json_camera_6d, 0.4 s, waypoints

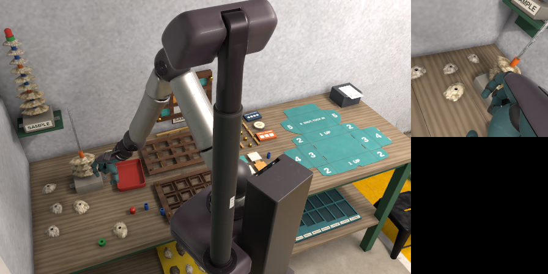R -370 158 1362, -14 88 45, -85 -34 40, 37, tips 15 12 112, 15 83 115, 6 44 74, -10 40 66, -21 39 60. Base. Camera 1152, 1 -77 -64
{"arm": {"position": [-0.370, 0.158, 1.362], "rotation": [-0.506, 0.323, -0.800, -0.851, -0.340, 0.401], "gripper": 0.037, "thumb": [0.015, 0.012, 0.112], "index": [0.015, 0.083, 0.115], "middle": [0.006, 0.044, 0.074], "ring": [-0.010, 0.040, 0.066], "little": [-0.021, 0.039, 0.060]}, "base": [0.000, 0.000, 0.000]}

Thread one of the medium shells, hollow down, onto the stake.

{"arm": {"position": [-0.330, 0.255, 1.323], "rotation": [0.005, 0.443, -0.897, -1.000, 0.000, -0.006], "gripper": 0.028, "thumb": [0.015, 0.015, 0.111], "index": [0.015, 0.079, 0.113], "middle": [0.006, 0.044, 0.072], "ring": [-0.010, 0.040, 0.064], "little": [-0.021, 0.039, 0.058]}, "base": [0.000, 0.000, 0.000]}
